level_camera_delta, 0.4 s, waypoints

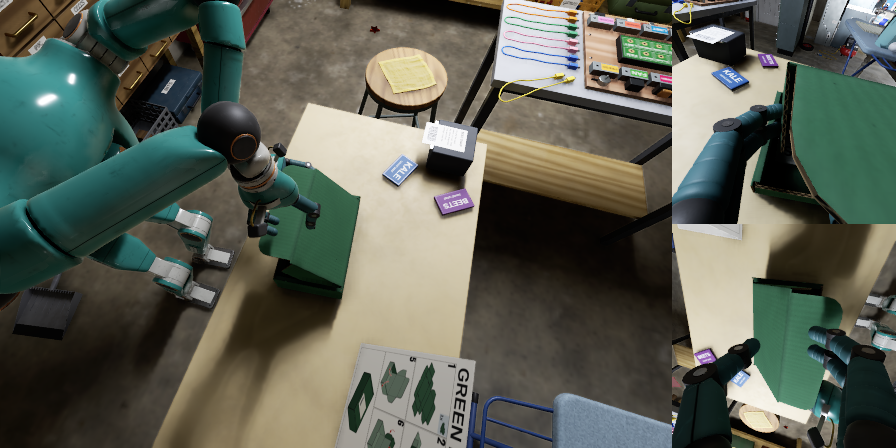R -80 531 244, 19 98 -6, -98 19 4, 53, tips 0 -36 146, 12 35 147, -12 34 147. L -39 650 394, 90 41 -12, -8 -12 -99, 0, tips 0 6 145, 12 -7 146, -12 -7 146. Base. Camera 769, 0 91 42, 100 0 0

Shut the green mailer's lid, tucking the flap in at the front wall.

R504532524508517506501t500501500i500500500m500499500 L501501499500500500500t500478486i500518491m500520490 B500500500
